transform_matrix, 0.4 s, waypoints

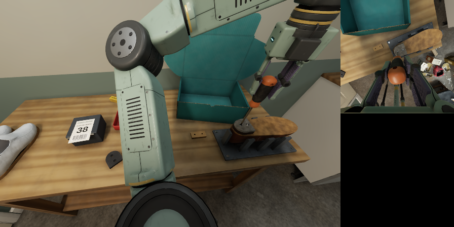R 505 -285 300, 3 -2 -100, -33 -94 1, 33. Base. Head -4 46. Camera 236 -5 499, 69 -5 -72, -7 -100 0
matrix: 0.942 -0.334 0.028 0.505 -0.334 -0.942 -0.021 -0.285 0.034 0.010 -0.999 0.300; gripper: 0.033
base: 0.000 0.000 0.000
head: -0.068 0.804

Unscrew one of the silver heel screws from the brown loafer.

matrix: 0.817 0.576 0.021 0.504 0.577 -0.817 -0.026 -0.283 0.002 0.033 -0.999 0.296; gripper: 0.023
head: -0.071 0.802
